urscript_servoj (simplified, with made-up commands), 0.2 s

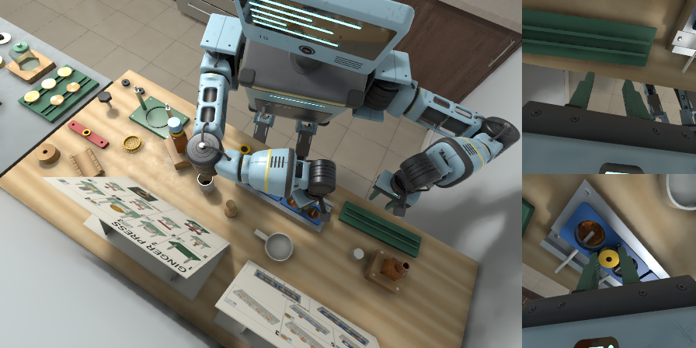R joints 114 -2 -84 92 -96 97 55, 414 97 55, 0 0 -100, 62 -78 0, 28. L joints 123 75 -83 133 98 -97 -144, 369 323 105, 0 0 -100, -39 -92 0, 44. Torso joints 370. Base. Camera 752 -49 888, -45 -1 -89, -19 98 8
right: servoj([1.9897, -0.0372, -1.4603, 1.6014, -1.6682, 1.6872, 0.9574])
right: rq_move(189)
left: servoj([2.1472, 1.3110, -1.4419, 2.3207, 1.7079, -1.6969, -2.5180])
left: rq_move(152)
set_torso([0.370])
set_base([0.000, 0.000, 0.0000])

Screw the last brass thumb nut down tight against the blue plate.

right: servoj([1.9769, -0.0399, -1.4476, 1.6036, -1.6808, 1.7011, 1.4304])
right: rq_move(255)
left: servoj([2.1473, 1.3117, -1.4417, 2.3215, 1.7080, -1.6969, -2.5178])
